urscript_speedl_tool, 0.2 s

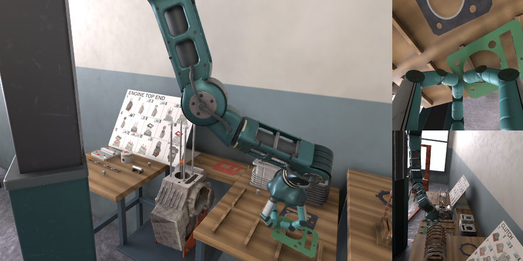R 233 444 557, -11 99 6, 1 6 -100, 8, tips 0 -8 136, 17 10 136, -7 4 136. Base. Camera 485, 1 32 95, 100 -4 0

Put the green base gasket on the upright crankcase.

speedl(in_tool([-0.013, -0.101, -0.014, -0.09, 0.14, 0.24]), a=5)
rq_move(255)
set_thumb([0.000, 0.000, 0.000])
set_index([0.000, 0.000, 0.000])
set_middle([0.000, 0.000, 0.000])
set_base([0.000, 0.000, 0.00])
